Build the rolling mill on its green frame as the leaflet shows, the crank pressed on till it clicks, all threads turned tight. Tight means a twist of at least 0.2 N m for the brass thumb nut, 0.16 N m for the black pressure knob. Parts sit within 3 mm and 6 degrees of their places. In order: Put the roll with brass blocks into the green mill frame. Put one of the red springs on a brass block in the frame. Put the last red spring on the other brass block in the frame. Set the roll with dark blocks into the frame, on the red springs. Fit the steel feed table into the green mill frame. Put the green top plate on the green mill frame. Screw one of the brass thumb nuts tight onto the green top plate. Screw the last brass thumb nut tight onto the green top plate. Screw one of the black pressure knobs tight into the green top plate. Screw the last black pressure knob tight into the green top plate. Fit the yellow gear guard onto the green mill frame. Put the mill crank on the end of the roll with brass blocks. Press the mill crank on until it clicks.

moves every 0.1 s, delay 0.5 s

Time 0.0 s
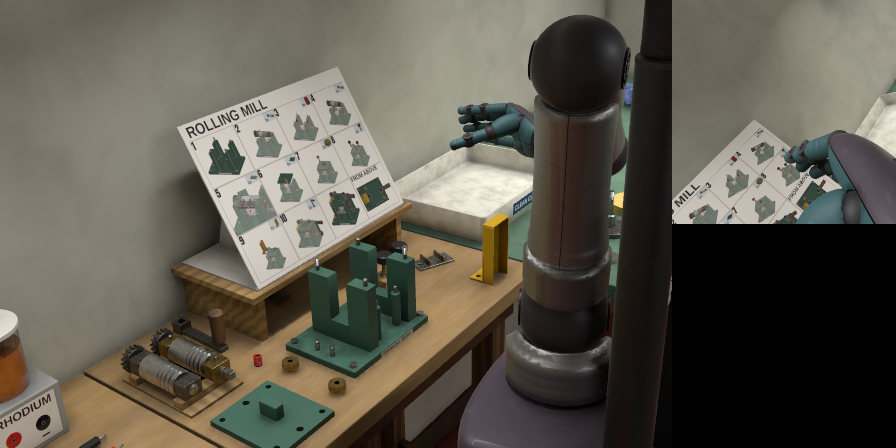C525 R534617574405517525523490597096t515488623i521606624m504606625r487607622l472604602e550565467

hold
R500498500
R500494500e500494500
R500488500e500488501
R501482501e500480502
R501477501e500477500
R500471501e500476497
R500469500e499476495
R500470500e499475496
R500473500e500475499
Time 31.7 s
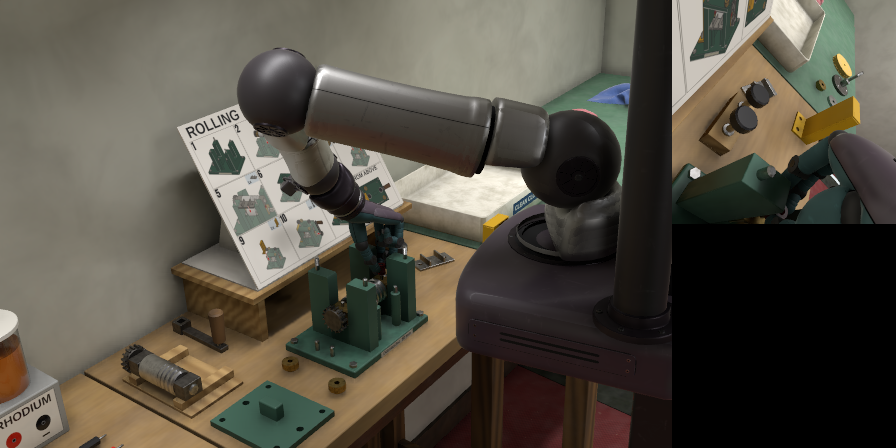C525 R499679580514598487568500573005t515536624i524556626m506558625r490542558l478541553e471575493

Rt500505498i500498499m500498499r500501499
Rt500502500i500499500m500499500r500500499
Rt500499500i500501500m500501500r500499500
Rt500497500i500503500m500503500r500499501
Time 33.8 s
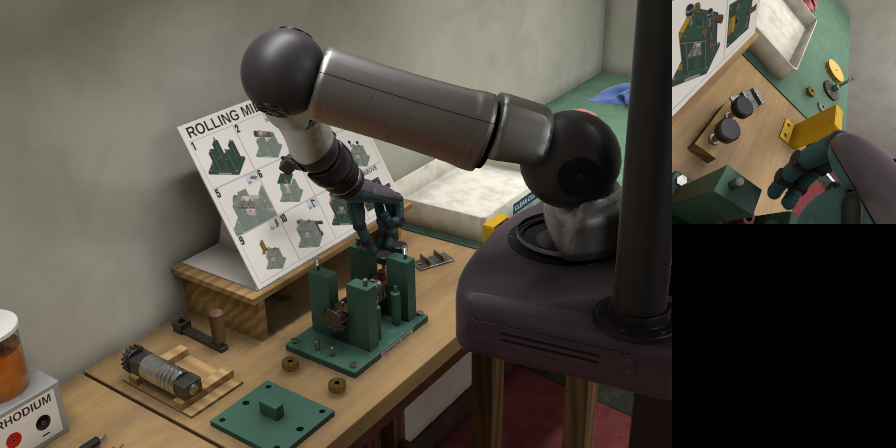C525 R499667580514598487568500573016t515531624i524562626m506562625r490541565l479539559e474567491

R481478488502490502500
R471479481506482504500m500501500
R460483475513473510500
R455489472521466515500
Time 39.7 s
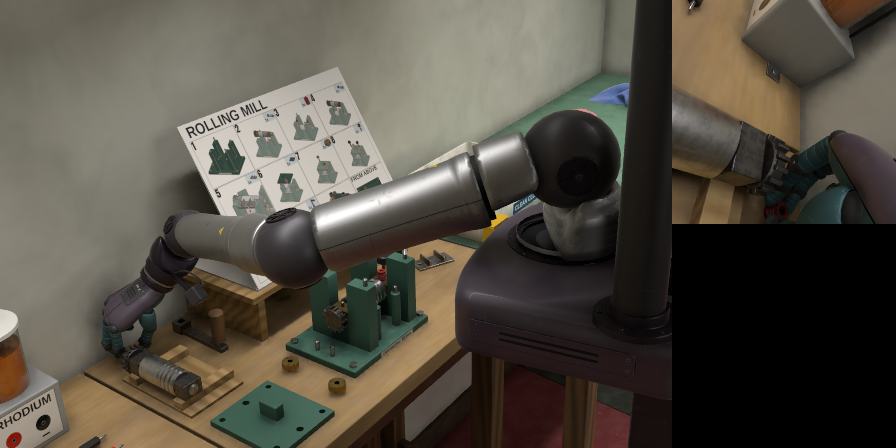C525 R394700555488597523412500452006t515536624i524556625m506557625r490540563l479539556e471624491

R502494499
R502489499e499499496
R502486499
R502486499
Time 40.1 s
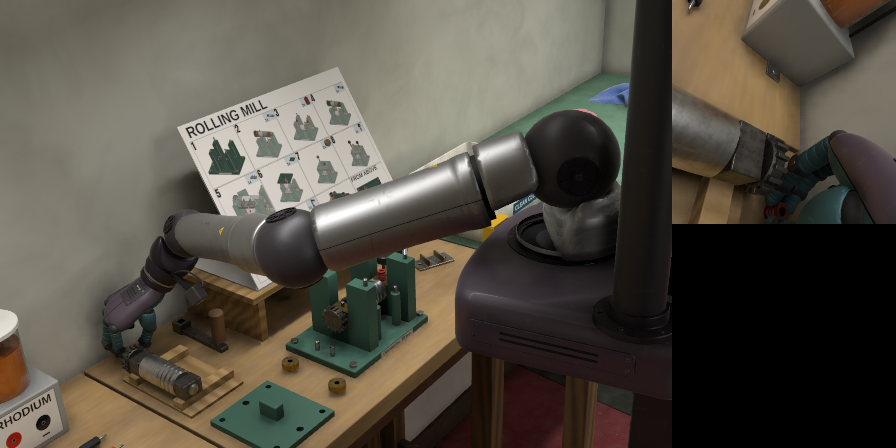C525 R394700555488597523412500452006t515535625i524556625m506557625r490541560l479541554e471624491

R501489499
hold
hold
hold
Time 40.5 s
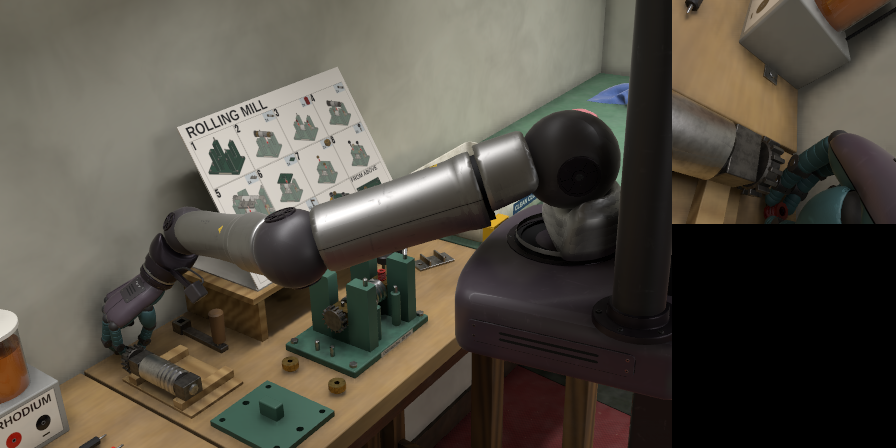C525 R394698555488597523412500452006t515535625i524556625m506557625r490541560l479541554e471624490

R504490499
R507479498
R515462498499499500500
R524451498e495480483
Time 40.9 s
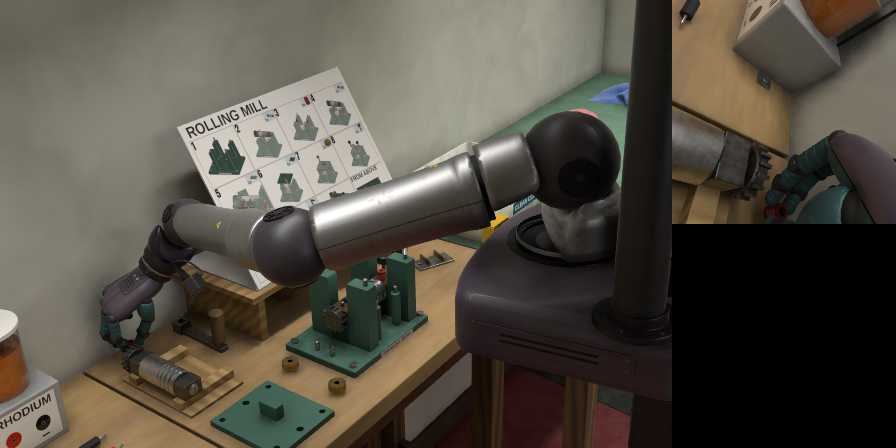C525 R394695555488597523412500452006t515535625i524556625m506557625r490541560l479541554e471623489

R536445499499498500500e496478479
R546445500499497500500t500507498i499496499m500497499r499501499e497478480
R555448501499497499500l500500499e497478485
R561452502498497499500t500508498r500501498e498479489
R566458503498496498500l500500498e499483492
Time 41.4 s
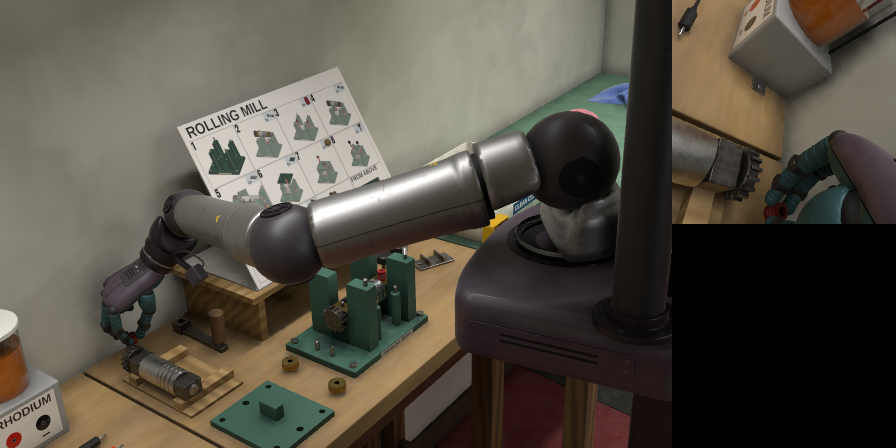C525 R396687554487597523413500451006t515535625i524556625m506557625r490541560l479541554e470617484

R569463503498496499500m500496498e499486497
R572468504498496498500l500501499e498482503
R573473504498496499500e497466509
R575480505498496498500
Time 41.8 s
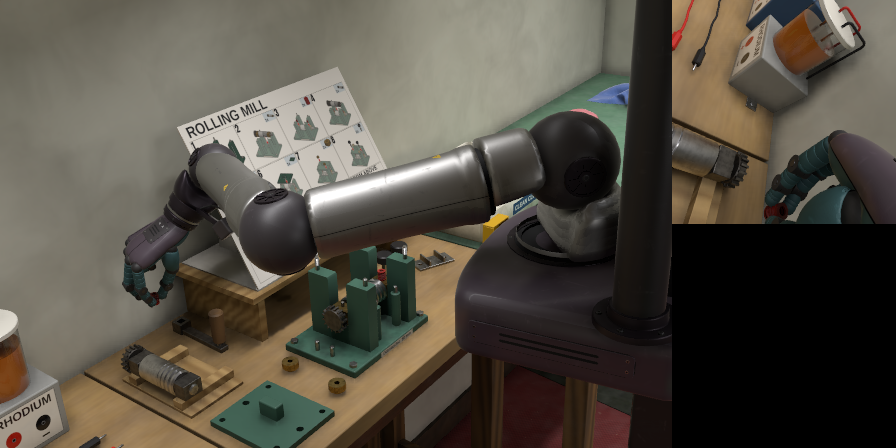C525 R412669554487597521414500449006t514536624i524555625m506557625r490542559l478541554e469610477

R577487505498496499500e501436523
R578498505498496498500e505429532
R576508503498496498500e510427540
R570525502499496498500e510458544
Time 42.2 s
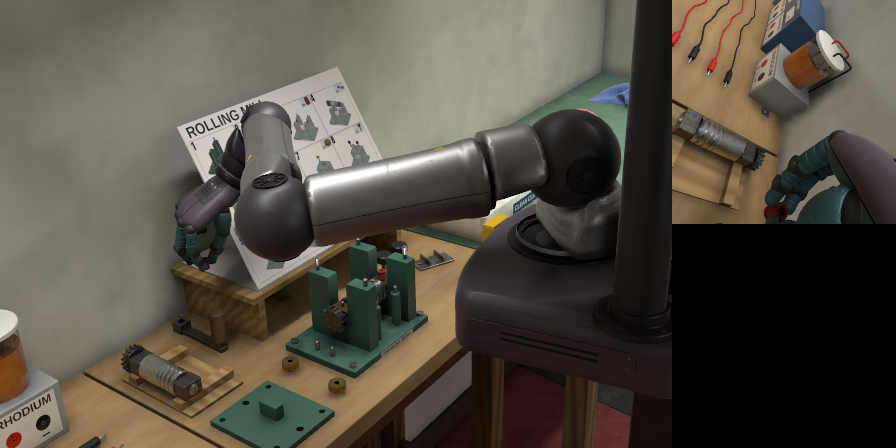C525 R436656555487597519416500445005t514536625i524555626m506557625r490542558l478541552e468603477

R560540502499496498500e509480548
R544551501e504503541
R528554501499498499500e501521535
R515546500
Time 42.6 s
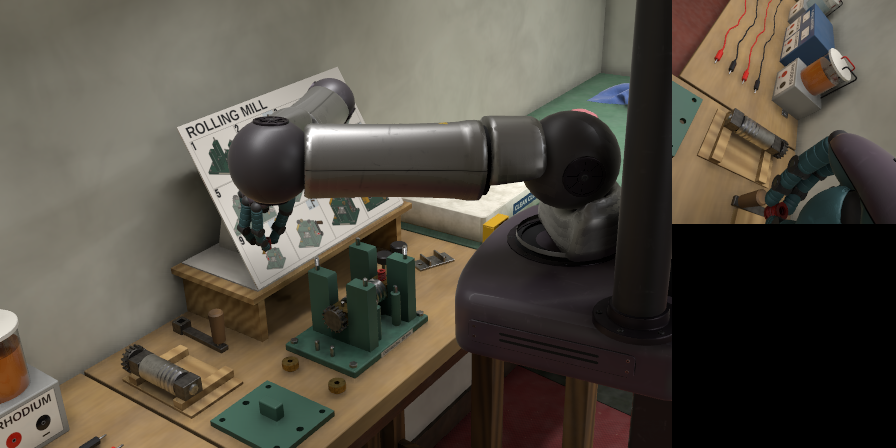C525 R461653557487598517419499442005t514536625i524555626m506557625r490542558l478541552e469581487

R508534500
R503519501m500498500
Rt501506498i500497499m500499500
R502501500r500500501l501499501
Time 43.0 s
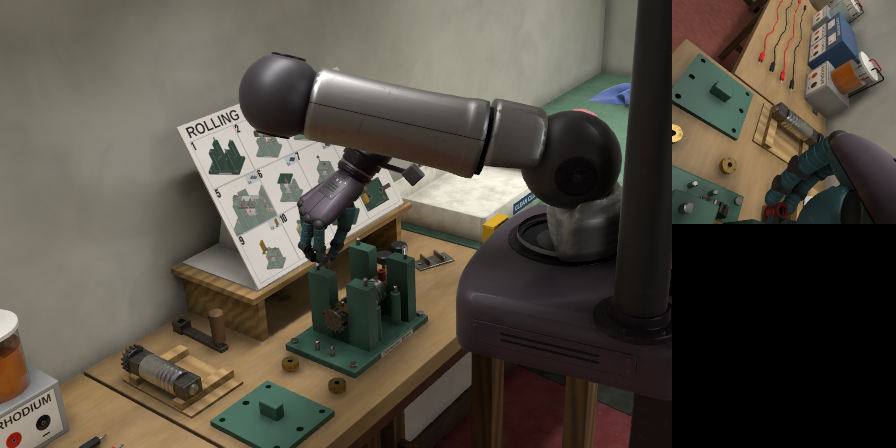C525 R480666558487598515421500438005t514536625i524555626m506557625r490542558l478541552e471579501

Rm500497499
Ri499497499
hold
R501502500
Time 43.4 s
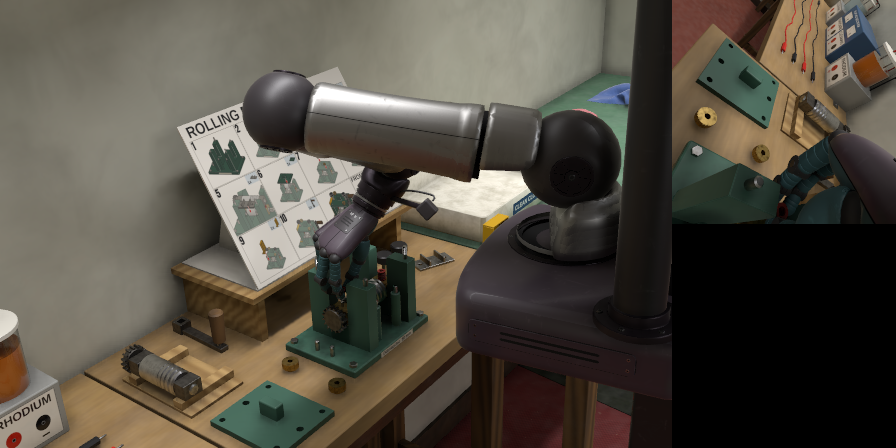C525 R483678558488598515422500438005t514536625i524555626m506557625r490542558l478541552e470585505

R501504500
R501507499
R501507499
hold
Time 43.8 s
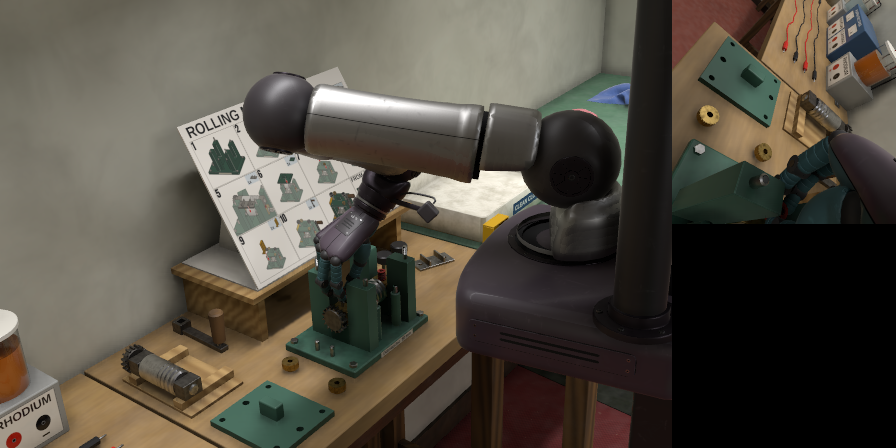C525 R483678558488598515422500438005t514536624i524555626m506557626r490542559l479540553e470585505

hold
Rm500497498l500500501
Rt501507498i499496499
Rt501508498m500496498l500501500
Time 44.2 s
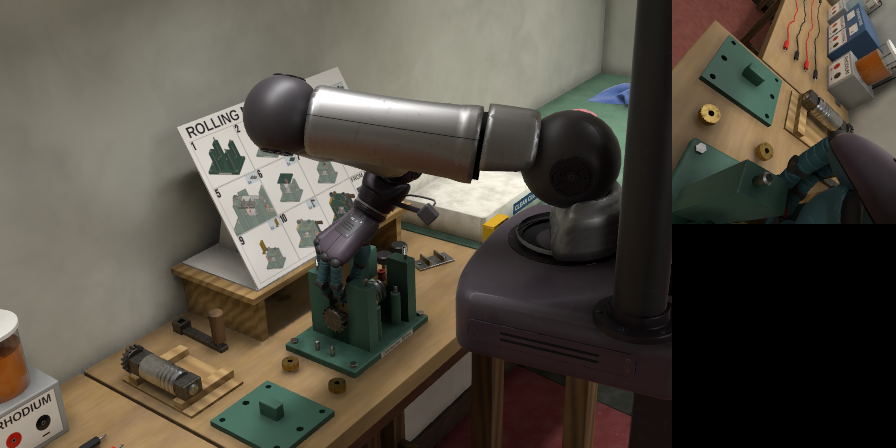C525 R483680558488598515422500438005t514536624i524555626m506557626r490542559l479540553e470586505

Rt501506498i499497499m500497499r500500499l500500499
Rt500502500i500499500m500499500r500500499
Rt500499500i500501500m500501500r500499500l500499500
R502502501t500497500i500503500m500503500r500500501
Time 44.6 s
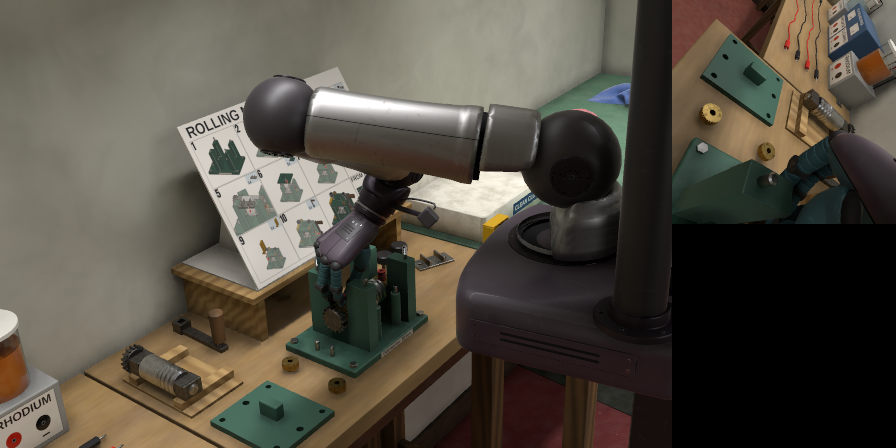C525 R483680558487598515422500438005t514536624i524555626m506557625r490542559l479540553e470586505

Rt500495500i500505500m500505500
hold
Rt500498500i500503500m500502500
hold
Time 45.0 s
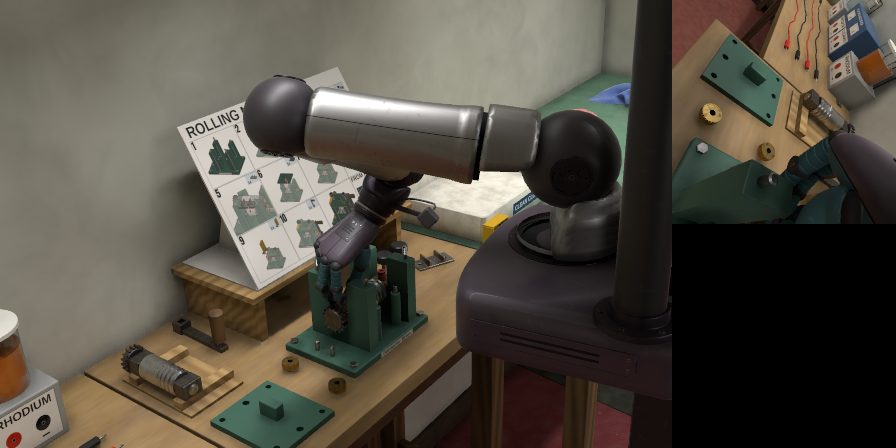C525 R483680558487598515422499438006t514535625i524556626m506557626r490542558l478541553e470586505

R501500500r500500499
R501495500
R502487500
R502476500
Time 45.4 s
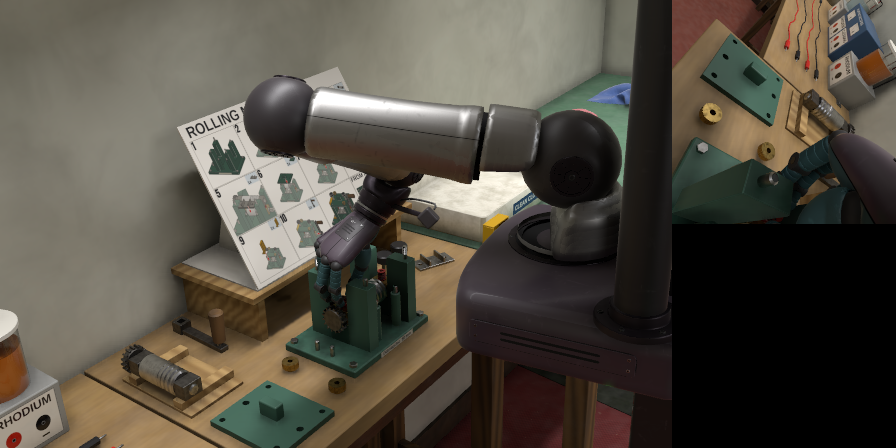C525 R483680558487598515422499438016t514530625i524560626m506562625r490542559l478540553e470586505

R502469500i500502500r500500502l500500502e501484491
R501469500t501501500l500500503
R501474500i500501500r500497504l500500503
R501484500r500497504l500500503
Rr500498503
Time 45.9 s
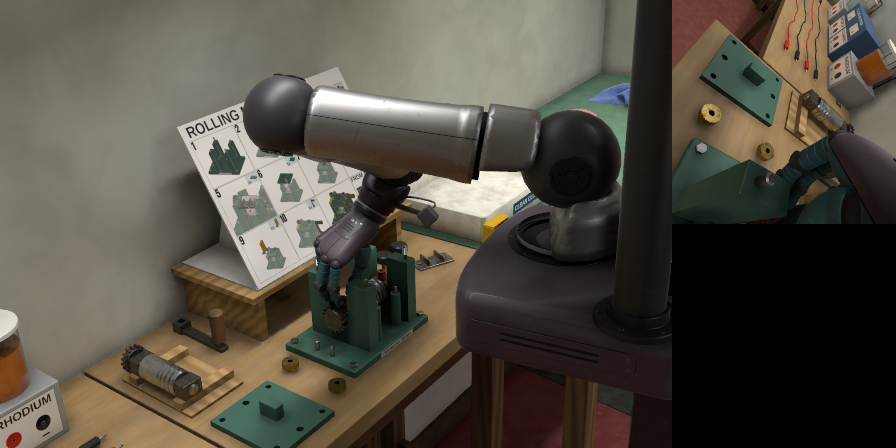C525 R483678558488598515422500438016t514530625i524561626m506562625r491542558l478540553e471583504

Rr499501504l501499503
hold
Rr500501501
R500499500t500495500i500505500m500505500r500500501
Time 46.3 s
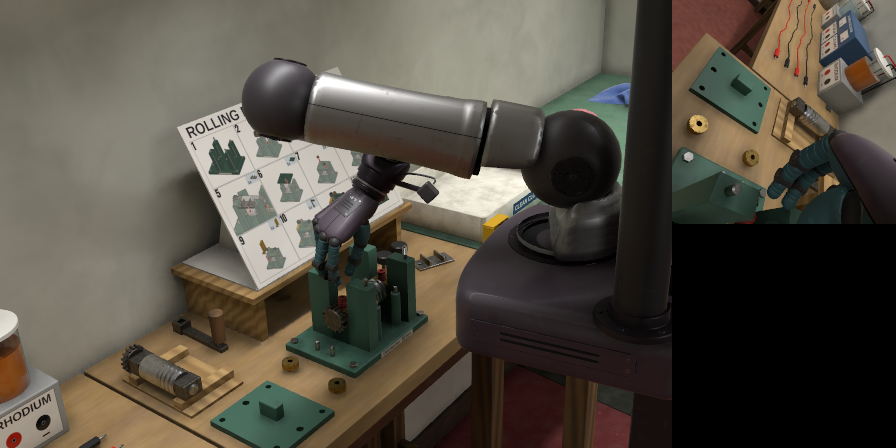C525 R483668558488598515422500438016t515531625i524563626m506562625r491540562l478540556e471578502

R493497497500503500500t500484500i500515500m500516500
R485494494500507501500t500485500
R475495490500517504500
R467498487501526509500
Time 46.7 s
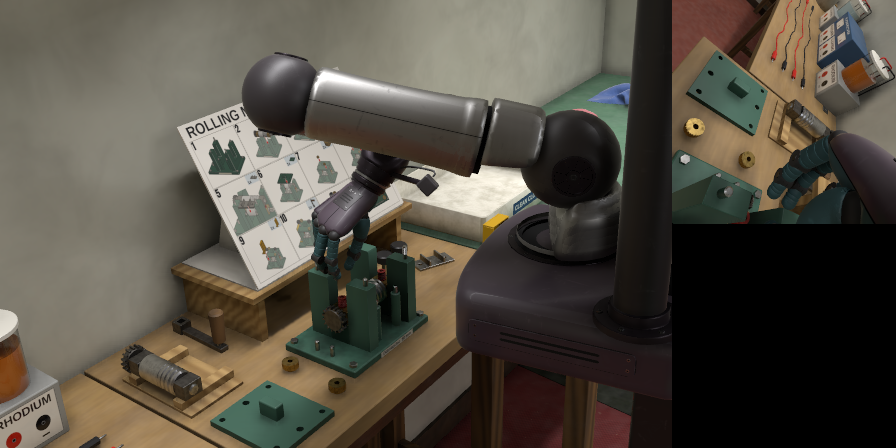C525 R483667558488598515422500438016t515531625i524562626m506562625r490540566l479539559e471578502

R462503485502535520500e502483468
R461505483503539530500e507478484
R465507483501540539500e505487504
R469507485498538544500e500503520
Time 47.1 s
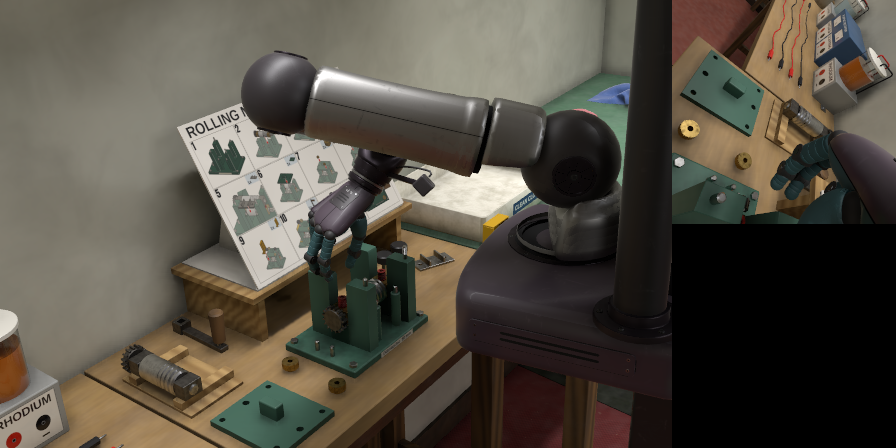C525 R480666557488598516419499442043t515518625i524576626m506576626r490540566l479539560e471575497

R471508488492538546500e496522528
R470509488485537546500e494528527
R468509488477538541500e499517526
R466508488469538535500e504499524
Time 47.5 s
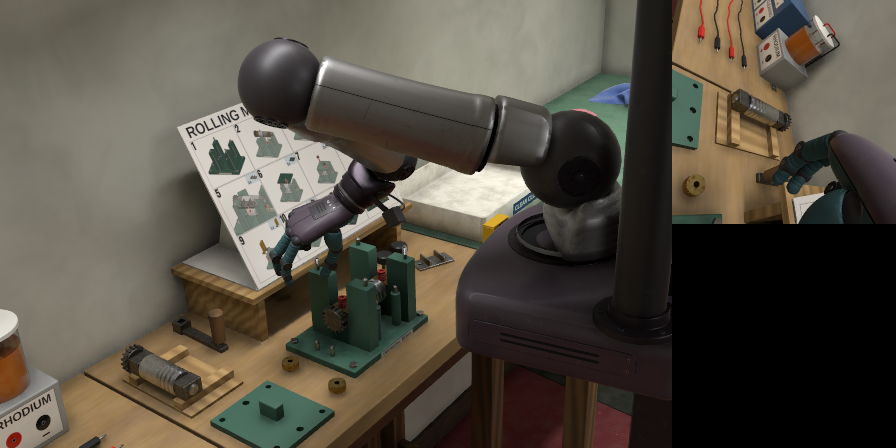C525 R465667551472593525405477478047t515516625i524577626m506578625r490540566l479539560e473568491

R463507488463540525500
R461507488458541516500
R461506489457542503500
R462505489458541492500e530451522
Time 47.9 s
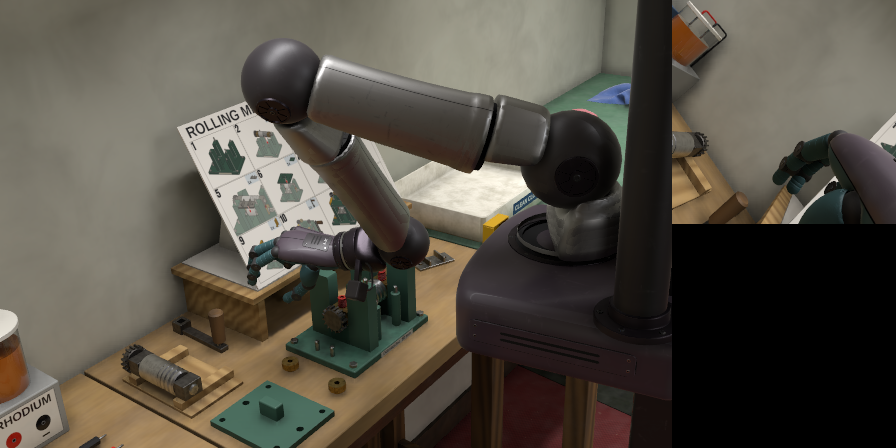C525 R453669547440572534431432524047t515516625i524577626m506578625r490540566l479539560e472575500

R463503488462539484500e529468537
R465503489466537479500e520492541
R466504490471535477500e505515533
R468506490476533477500
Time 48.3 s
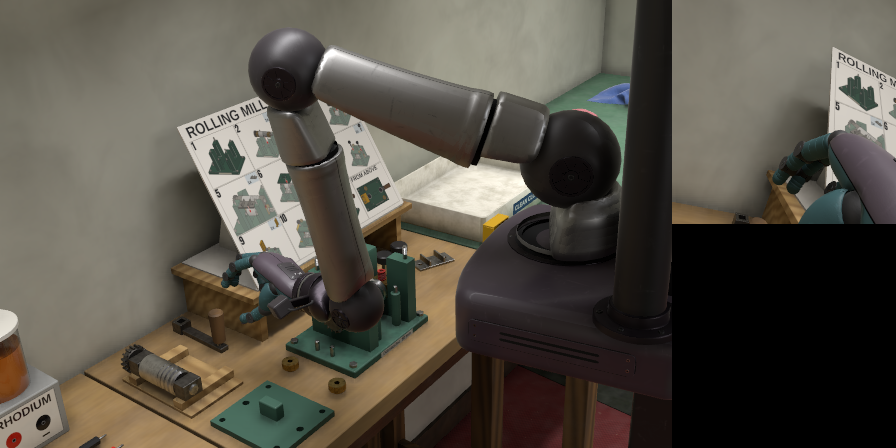C525 R439672543437570534476441577047t515516625i524577626m506578625r490540566l479539560e477565507

R471508489480532478500
R472509490485530481500
R473510490490529486500
R474511491494525491500
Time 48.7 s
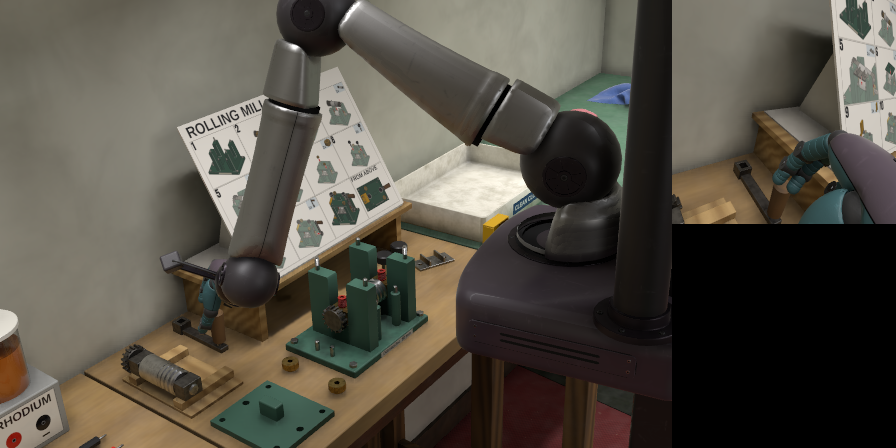C525 R427674539466591523513480597047t515516625i524577626m506578625r490540566l479539560e484559519

R479512492498519495500
R484511495499511498500
R492507498500505500500
hold
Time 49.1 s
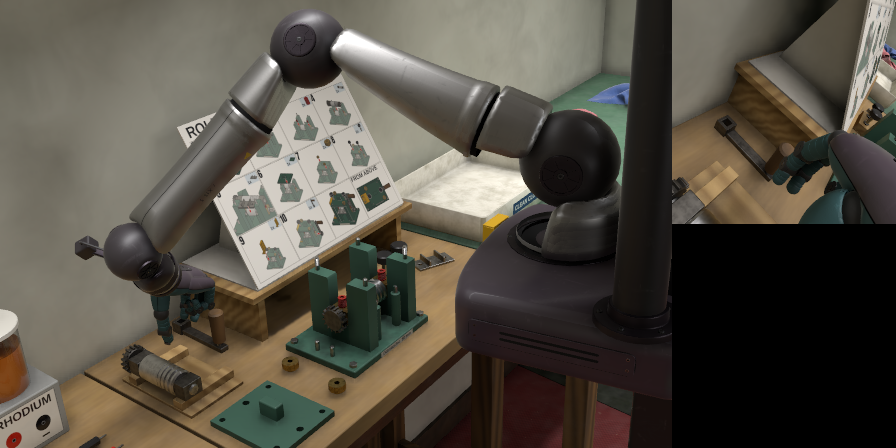C525 R417677535497600509546494588047t515516625i524577626m506578625r490540566l479539560e476577518

hold
hold
R501506501
R501514501
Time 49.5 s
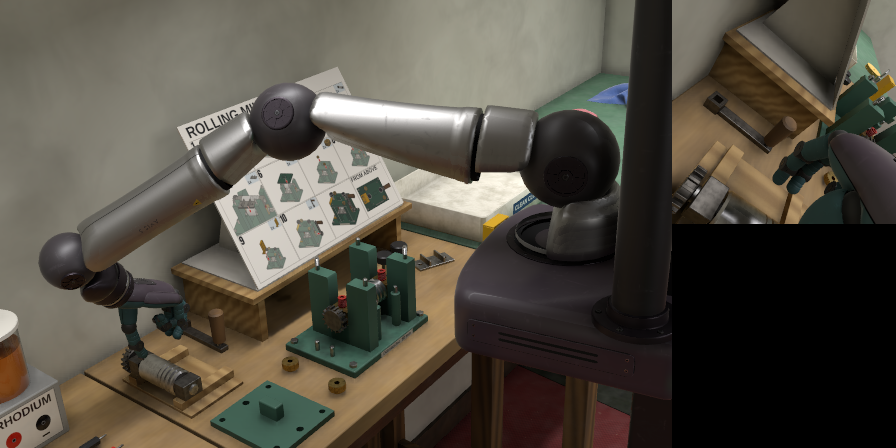C525 R410682531505600505564493577047t515516625i524577626m506578625r490540566l479539560e471593511

R502524502
R503528503501501501500
R503526503
R503521502
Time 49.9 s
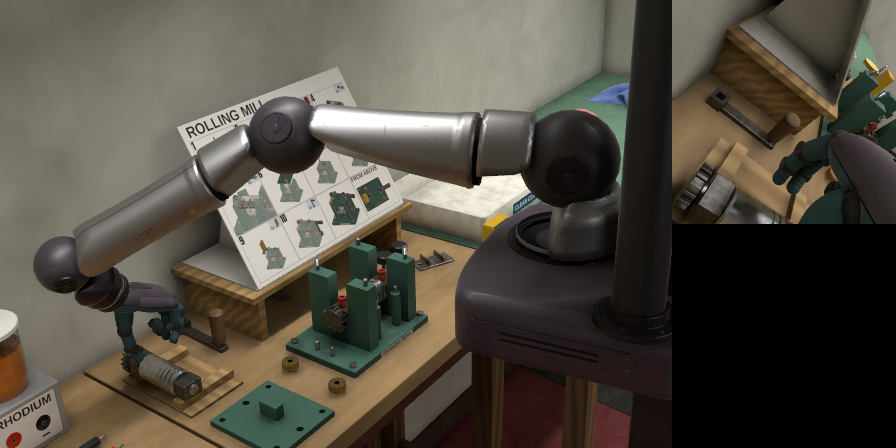C525 R409682532505600505564493576047t515516625i524577626m506578625r490540566l479539560e471594511

R502516501500500500500
R502513501
R502508500
hold
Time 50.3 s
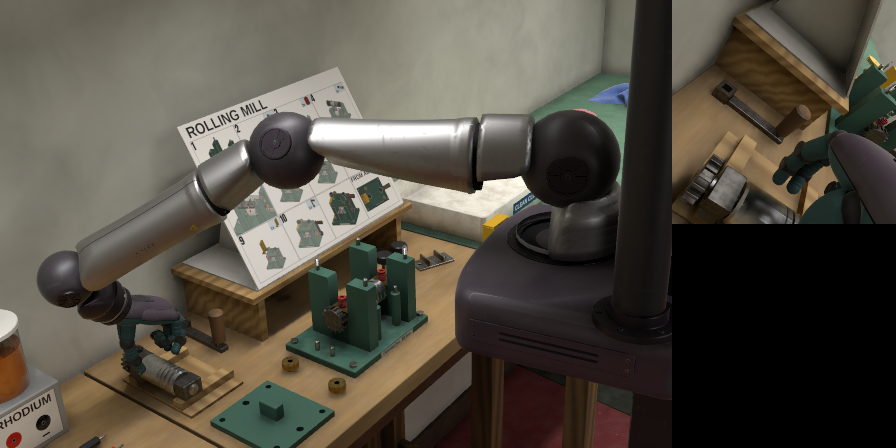C525 R410691532504600505565493576047t515516625i524577626m506578625r490540566l479539560e470602509

hold
hold
hold
hold
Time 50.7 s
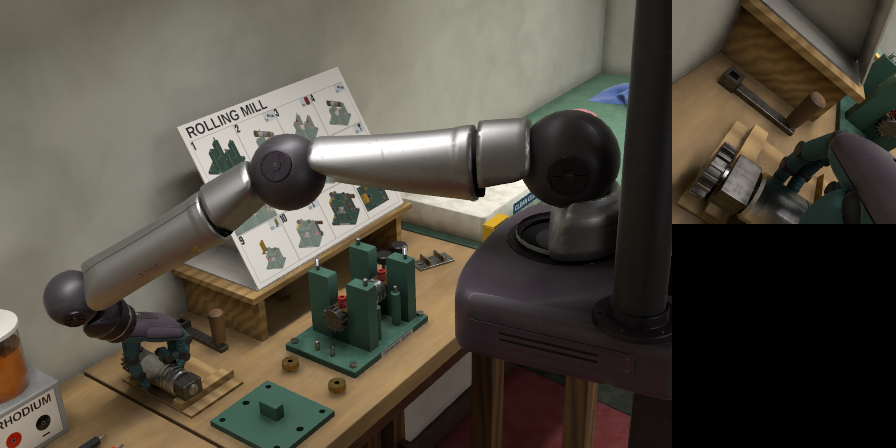C525 R410697533505600506565493576047t515516625i524577626m506578625r490540566l479539560e470607508

R502498501t500506500i500494500m500495500
hold
Rt500506500i500494500m500495500
Rt500505500i500493500m500495500
Rt500500499i499498500m500495500
Rt500502499i499497499m500499499
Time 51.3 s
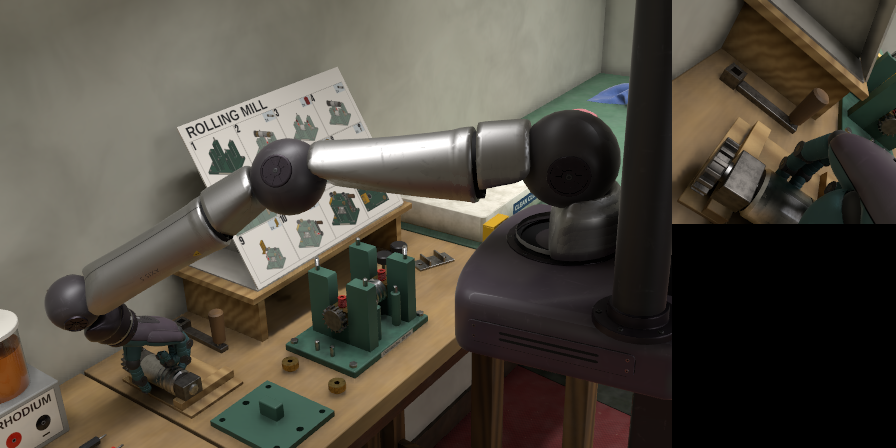C525 R410697533505600506565493576045t515517625i524576626m506577625r490540566l479539560e470607508

Rt501516496i499491497m500494497r500501498l500500499
Rt503531491i498484495m499488495r500500497l501500497
Rt504539486i498480494m499483494r500500497
Rt504537486r500500497l501501497
Ri498480494m500483494r500500497l501500497
Rr500500497
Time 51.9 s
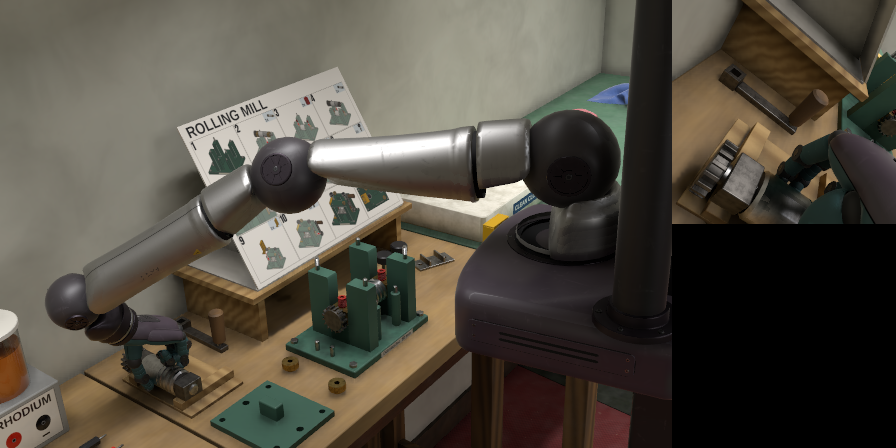C525 R410697533505600506565493576036t515520624i524571626m506572625r490540566l479539560e470606508

Rr500500497l500500498
hold
Rr500501497l500501498
hold
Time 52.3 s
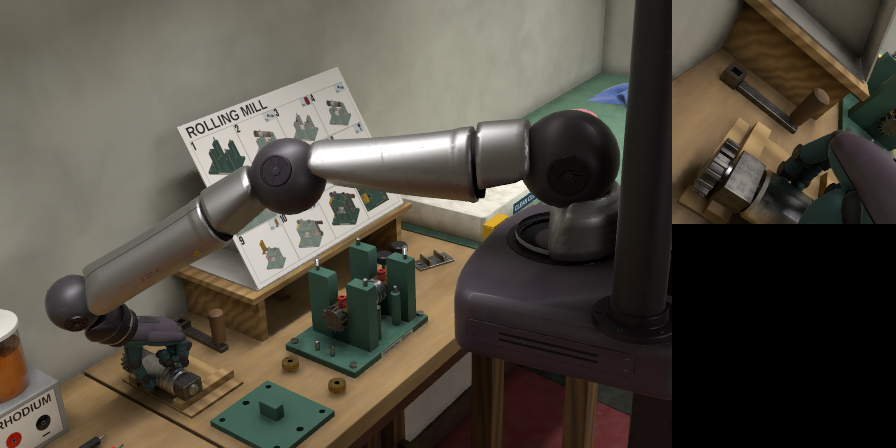C525 R410697533505600506565493576032t515523624i524570625m506571625r490540563l479539556e470607508

R501497500
R501496500r500501499l500501499
hold
hold
R501491500r499501499l500501499
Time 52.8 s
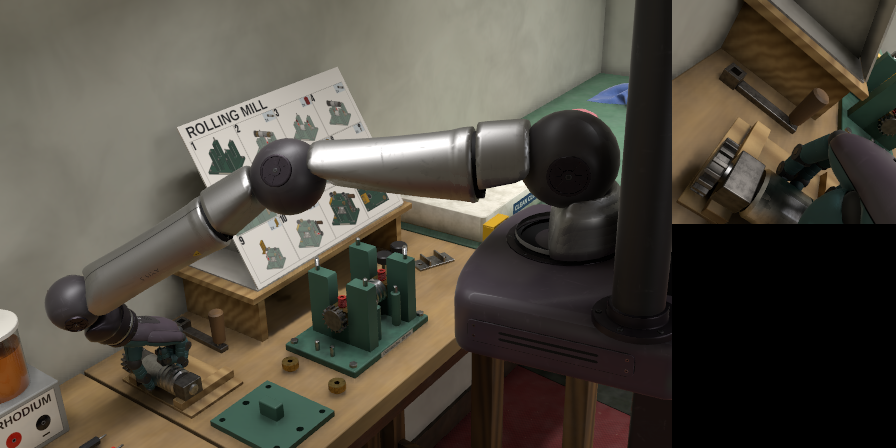C525 R410697533505600506565493576032t515523624i525570625m507571625r490540558l479540552e470607508

R501486500
R501482500
R502480501r500502499
R502480500
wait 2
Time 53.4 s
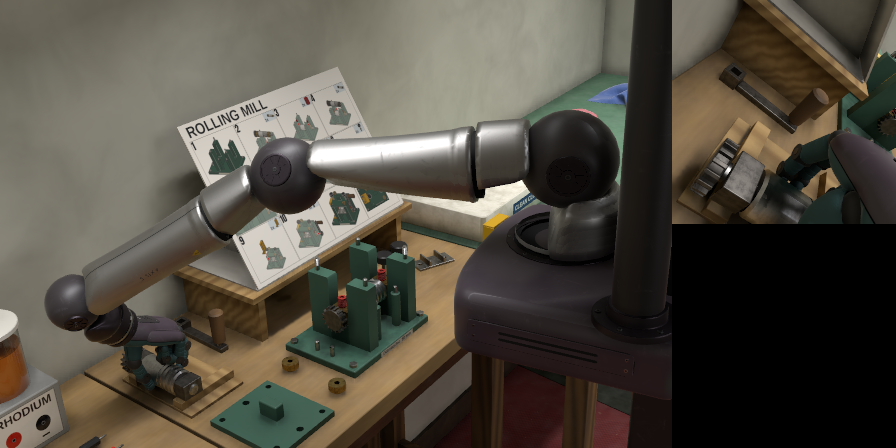C525 R410697532505600505565493576032t515523624i525570625m507571625r490542557l478542551e470606508

hold
hold
hold
hold
